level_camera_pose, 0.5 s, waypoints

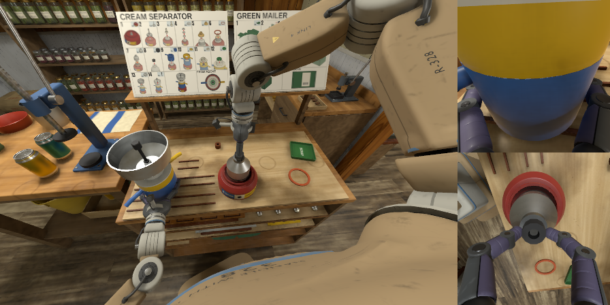R 39 402 369, 0 100 0, 13 0 99, 29, tips 0 -23 146, 0 23 147. L -282 554 329, -25 18 95, 97 0 26, 126, tips 0 73 146, 0 -72 146. Base. Head -24 47. Camera 606, 0 73 68, 100 0 0
R510600342500600500513500599029t500500500i500500500 L430638332475518595597500526126t500500500i500500500 B500500500 E500500

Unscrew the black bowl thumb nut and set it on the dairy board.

R510601342500600500587500549041t500494500i500505500 L430638332475518595597500526114t500456504i500574496
